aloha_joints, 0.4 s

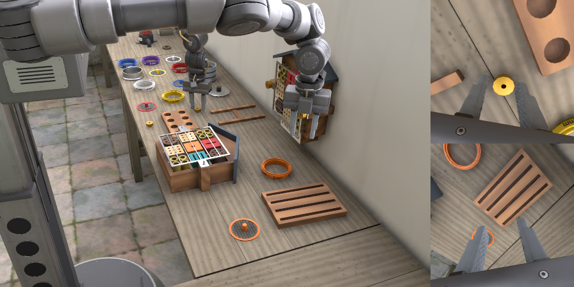R joints 97 8 -127 55 -62 25 -97, 662 -196 1049, 0 0 -100, 85 -52 0, 40. L joints 73 43 -124 72 -42 1 1, 500 437 824, 0 0 -100, -84 54 -1, 38. Torso joints 897. Base. Camera 231 -1013 1585, 19 82 -54, 97 -23 0
[1.276, 0.742, -2.170, 1.256, -0.742, 0.016, 0.015, 0.34, 1.693, 0.145, -2.220, 0.969, -1.089, 0.444, -1.696, 0.36, 0.897, 0.000, 0.000, 0.000]

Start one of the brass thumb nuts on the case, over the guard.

[1.256, 0.730, -2.169, 1.228, -0.729, 0.021, 0.008, 0.34, 1.693, 0.145, -2.220, 0.969, -1.089, 0.444, -1.696, 0.36, 0.897, 0.000, 0.000, 0.000]
